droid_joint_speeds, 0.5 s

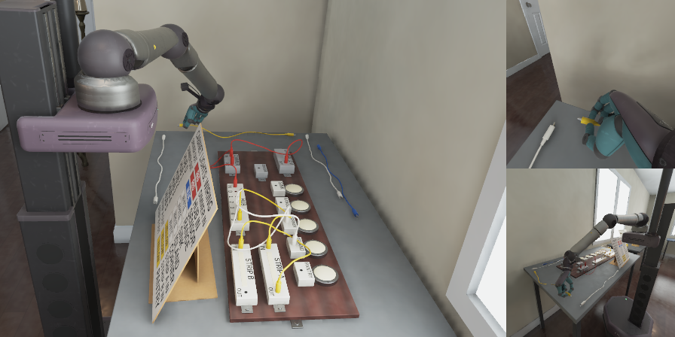R joints -70 95 -14 37 -101 -46 117, 199 669 836, -49 -3 -87, 0 100 -3, 1, tips 18 34 106, 19 56 108, 7 44 67, -10 40 59, -21 40 54. Torso joints 853. Base. Camera 265 -984 1510, 12 88 -46, 99 -10 6

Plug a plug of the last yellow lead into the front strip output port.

[0.00, -0.26, -0.48, 0.00, -0.40, -0.24, 0.23, 1.00, 0.001, 0.006, -0.002, 0.000, -0.004, -0.003, 0.000, 0.003, -0.004, 0.000, 0.004, -0.005, -0.001, 0.003, -0.004, 0.000, 0.000, 0.000, 0.000]
